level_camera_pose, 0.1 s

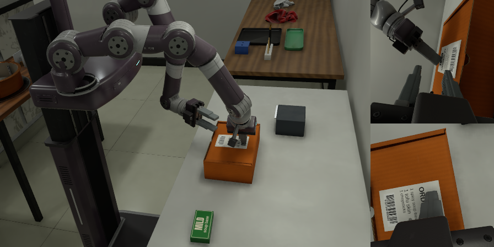R 147 769 1090, 13 88 45, 96 -1 -27, 0. L 45 739 1157, 74 13 -66, -14 99 4, 38. Base. Camera 1666, -4 53 84, 100 8 0
R537692522513588545596499473000 L511685539574513434486599504038 B500500500

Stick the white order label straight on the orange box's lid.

R537691523513588545596499473000 L518678546574512434487599503051
